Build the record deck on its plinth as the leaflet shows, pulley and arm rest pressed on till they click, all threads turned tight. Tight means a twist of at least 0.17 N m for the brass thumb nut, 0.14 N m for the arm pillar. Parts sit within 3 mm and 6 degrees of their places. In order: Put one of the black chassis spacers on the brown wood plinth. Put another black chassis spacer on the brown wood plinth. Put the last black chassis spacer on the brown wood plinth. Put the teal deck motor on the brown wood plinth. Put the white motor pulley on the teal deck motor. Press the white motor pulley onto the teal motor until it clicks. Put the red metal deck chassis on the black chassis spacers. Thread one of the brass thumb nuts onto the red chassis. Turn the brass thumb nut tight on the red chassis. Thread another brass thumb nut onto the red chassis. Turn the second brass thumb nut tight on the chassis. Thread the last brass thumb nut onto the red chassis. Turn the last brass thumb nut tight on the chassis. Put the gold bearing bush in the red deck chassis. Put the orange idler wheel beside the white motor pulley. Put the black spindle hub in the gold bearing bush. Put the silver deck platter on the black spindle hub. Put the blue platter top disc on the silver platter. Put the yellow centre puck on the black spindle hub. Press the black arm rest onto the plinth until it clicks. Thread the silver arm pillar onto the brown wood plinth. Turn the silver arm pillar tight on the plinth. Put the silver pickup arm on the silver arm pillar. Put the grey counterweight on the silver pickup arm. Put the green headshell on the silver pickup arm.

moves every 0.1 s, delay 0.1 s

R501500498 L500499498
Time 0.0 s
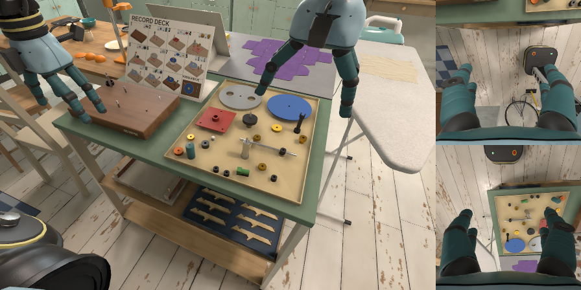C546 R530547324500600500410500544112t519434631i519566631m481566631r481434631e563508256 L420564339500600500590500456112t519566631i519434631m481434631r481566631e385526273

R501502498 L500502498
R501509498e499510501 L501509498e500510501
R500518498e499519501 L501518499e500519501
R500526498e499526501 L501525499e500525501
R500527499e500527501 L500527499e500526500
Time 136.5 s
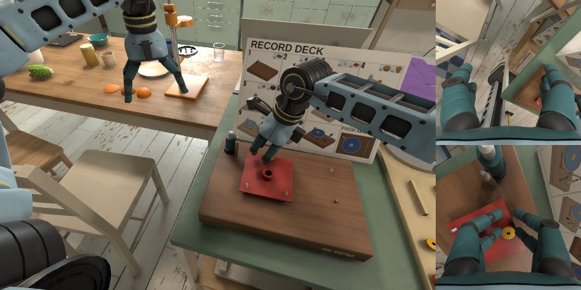C546 R525602342484598513561499580016t519484631i519516631m481518631r481481631e575544270 L457570363499600500594501533112t519566631i519434631m481434631r481566631e406535310

Rt500510496i500484493m500479492r500519492
Rm500480492
Ri500494497
R501499499500508500500t500499500i500501501m500485494r500513495
R503499500500522500500t500493502i500510504m500496498r500503499
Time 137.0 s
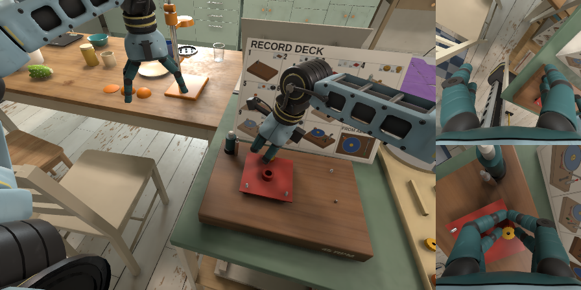C546 R525602342484598513560499580000t519492628i519504626m481517631r481483631e575544270 L457570363499600500594501533112t519566631i519434631m481434631r481566631e406535310

R505499501500539500500
R507499502500554500500t500496501i500506502m500493497r500506498e494486499
R508499501500563500500t500504499i500495498m500486495r500513495
R509499500500568500500t500509497i500487494m500480492r500519492
R509499498501569500500
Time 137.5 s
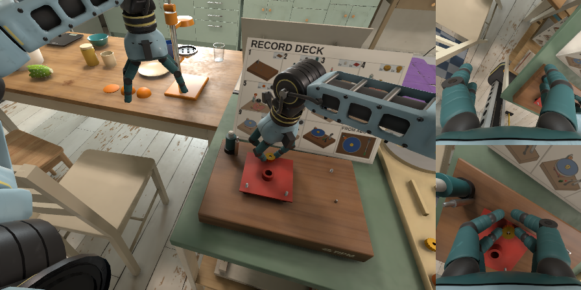C546 R528602343496598520598500519006t519488629i519510628m481517631r481483631e574539269 L457569363499600500594501533112t519566631i519434631m481434631r481566631e406535310

R509498496501569500500t500504498i500493497
R508498494501569500500t500499500i500500501m500484494r500514495
R507499492500569500500t500493503i500509504m500494499r500504499
R505499491500569500500i500510504m500495499r500503499
R503499490500569499500t500497501i500506502m500492497r500506498
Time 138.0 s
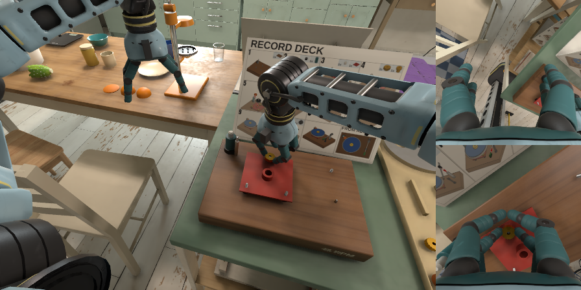C546 R532602342516598513562500422004t519488629i519508628m481518631r481482631e566536271 L457569363499600500594501533112t519566631i519434631m481434631r481566631e406535310

R501499490500569499500t500504498i500495497m500485494r500513495
R500499490500569500500t500509496i500488494m500479491r500519492
R498499490500564500500
R497499492500555500500t500504498i500493497
R497499494500539500500t500499501i500500501m500484494r500513495
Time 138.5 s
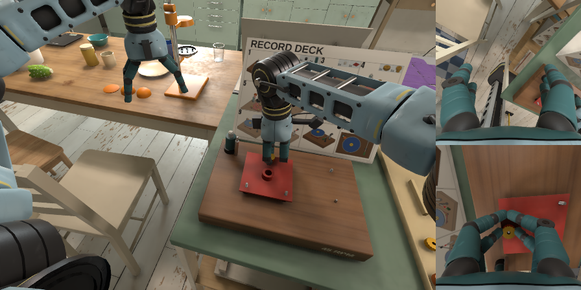C546 R533602338519598492463500407000t519492627i519505626m481517631r481483630e557539273 L457569363499600500594501533112t519566631i519434631m481434631r481566631e406535310

R498499496500521500500t500493503i500509504m500494498r500503499
Rt500493503i500510504m500495498r500502499
Rt500496501i500506502m500492497r500506498
Rt500504498i500495497m500485494r500513495
Rt500509496i500487494m500479491r500518492
